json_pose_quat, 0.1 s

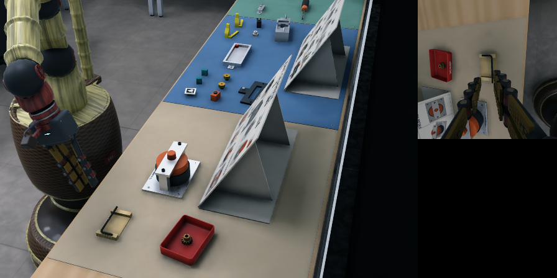R 550 -433 150, 35 7 -93, -91 -20 -36, 24. Base. Camera 1268 -1045 933, -41 68 -60, 86 51 -2
{"arm": {"position": [0.550, -0.433, 0.150], "rotation": [0.139, -0.766, 0.616, -0.118], "gripper": 0.024}, "base": [0.000, 0.000, 0.000]}

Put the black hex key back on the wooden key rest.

{"done": true}
